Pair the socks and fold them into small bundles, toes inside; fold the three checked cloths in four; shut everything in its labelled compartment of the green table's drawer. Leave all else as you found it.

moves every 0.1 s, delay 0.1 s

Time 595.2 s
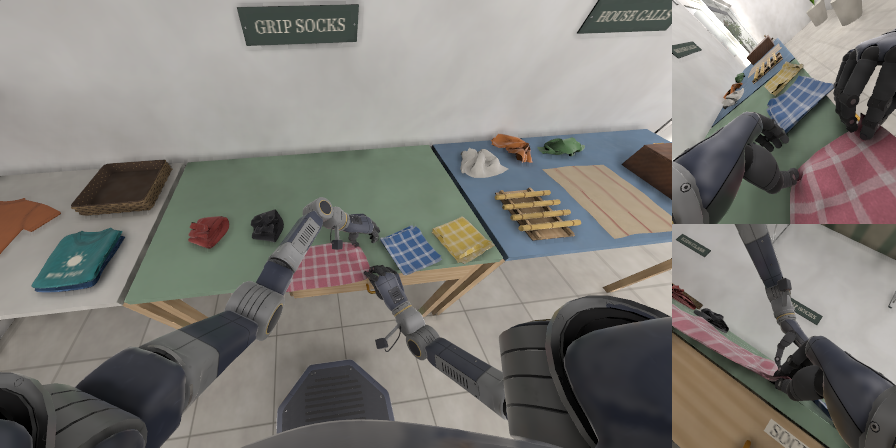C552 R526669330462556574475417550000t513541625i522551626m501550627r487547622l472549609e593618233 L525667360520598504404520480042t515481624i521425625m504425625r488424622l472422609e459615286

L502502500
L505500500
L508500501
L509500502
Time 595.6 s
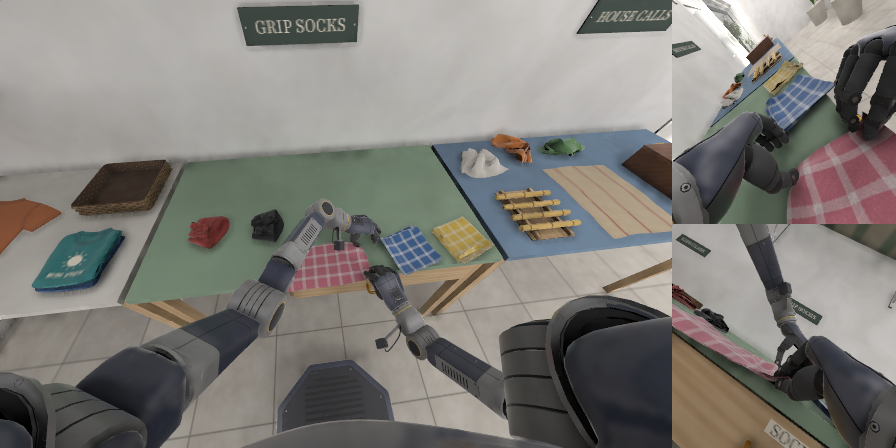C552 R526669330462556574475417550000t513541625i522551626m501550627r487547622l472549609e593618233 L527668360520598504404520480042t515482624i521425625m504425625r488424622l472422609e460614287

L509500501
L509500501t500500501
L508500501
L506499500
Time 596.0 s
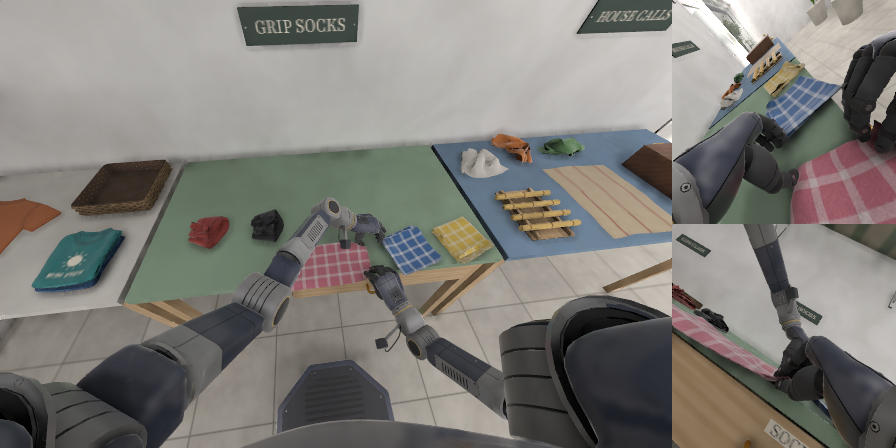C552 R526669330462556574475417550000t513541625i522551626m501550627r487547622l472549609e593618233 L531668361520598504404520480043t515482625i521425625m504425625r488424622l472422609e462612289

L504497499500500500500
L501490499500500501500
L500483499500500502500
L498486498499500504500t500500499
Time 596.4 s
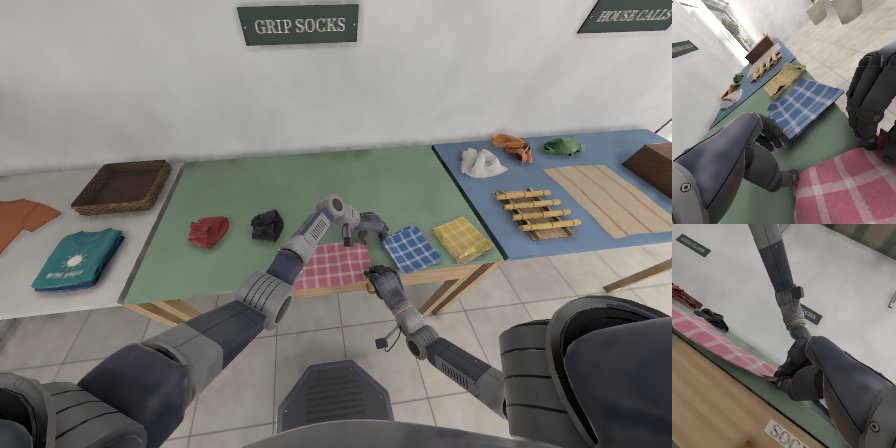C552 R526669330461556574475417550000t513541625i522551626m501549627r487547622l472549609e593618233 L532665361518598504404519480042t515482625i521425625m504425625r488424622l472422609e463610289

L495492497498500507500
L490495495498500509500
L485497492498500509500
L484499491499500508500
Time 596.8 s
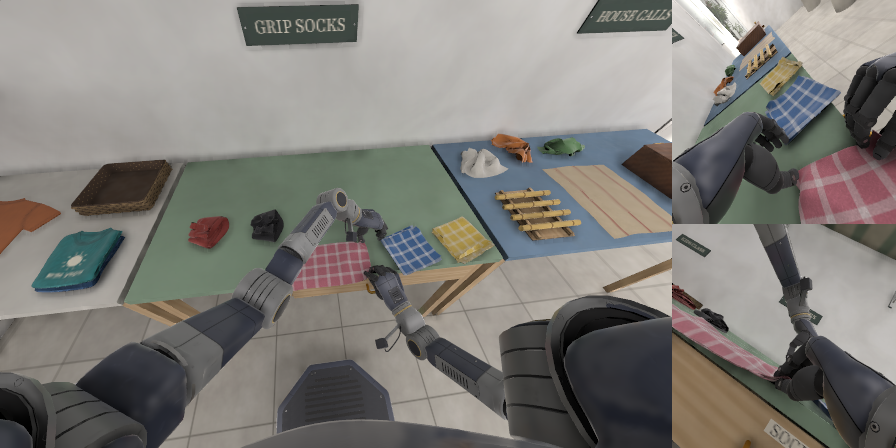C552 R526669330462556574475417550000t513541625i522551626m501549627r487547622l472549609e593618233 L529662360507600501402507480042t515482624i521425625m504425625r488424622l472422609e463610290

L486500492499500506500
L491499495499500503500
hold
hold
